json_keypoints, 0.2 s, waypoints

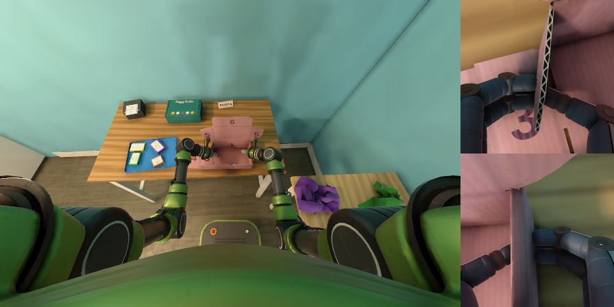R 583 -131 22, 61 1 -79, 2 -100 0, 6, tips 0 -21 127, 12 2 128, -12 2 129. L 569 119 8, 45 -16 -88, -34 -94 0, 0, tips 0 7 128, 12 -8 129, -12 -8 129. Base. Head 0 61. Camera 97 0 848, 49 0 -87, 0 -100 0
{"right": {"points": [509.6, -131.8, 116.4, 583.2, -117.8, 21.7, 583.7, -143.9, 21.8], "thumb": [0.0, -20.9, 127.2], "index": [11.5, 2.3, 128.2], "middle": [-11.5, 2.0, 128.7]}, "left": {"points": [514.7, 138.2, 113.6, 565.2, 109.5, 8.1, 571.9, 128.3, 8.1], "thumb": [0.0, 7.1, 128.0], "index": [11.5, -7.5, 129.3], "middle": [-11.5, -8.0, 128.8]}, "base": [0.0, 0.0, 0.000], "head": [0.000, 1.060]}

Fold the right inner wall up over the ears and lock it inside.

{"right": {"points": [512.5, -133.5, 106.2, 585.1, -122.8, 10.7, 585.2, -142.8, 10.7], "thumb": [0.0, -10.4, 122.0], "index": [11.5, -5.7, 123.2], "middle": [-11.5, -7.8, 122.2]}, "left": {"points": [514.9, 138.6, 106.8, 563.7, 109.1, 0.8, 570.4, 128.0, 0.5], "thumb": [0.0, -1.2, 123.3], "index": [11.5, 0.4, 125.5], "middle": [-11.5, -2.0, 127.7]}, "base": [-0.2, 0.0, 0.001], "head": [-0.003, 1.060]}
